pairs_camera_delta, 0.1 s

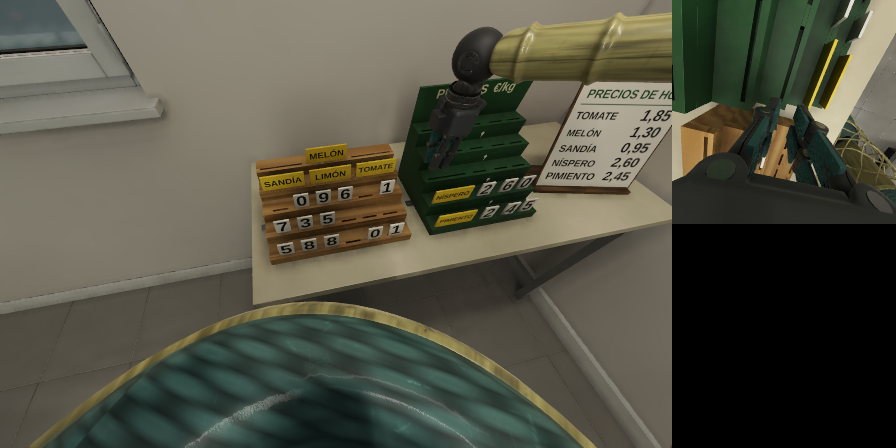R 261 -167 639, 0 60 80, 21 78 -59, 20. Base. Head 18 53. Camera 601, 0 -60 -80

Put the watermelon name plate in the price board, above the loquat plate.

position x=-56 y=+1 z=-5 rotation rx=+0.0 ry=-0.2 rz=+0.1 | base forward=+0 left=+0 turn_left=+0.0 | head pan=+0.1 tilt=-0.1
